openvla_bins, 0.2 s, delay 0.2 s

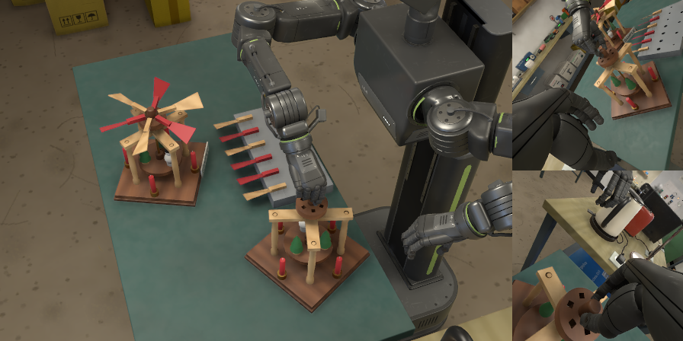R 117 55 1283, 3 66 75, 43 67 -61, 9, tips 14 24 105, 13 53 106, 5 38 53, -9 36 47, -18 35 43. L 320 143 1156, 1 65 76, 96 20 -19, 36, tips 12 -15 104, 18 -63 105, 3 -64 105, -10 -64 102, -23 -66 92. Base. Camera 1233, -1 -66 -75

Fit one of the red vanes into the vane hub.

125 108 118 128 129 129 41 127 128 128 127 131 128 128 127 130 128 127 131 128 128 129 128 128 128 128 128 128 114 128 128 128 128 128 128 128 128 128 128 128 128 128 128 128 128 128 128
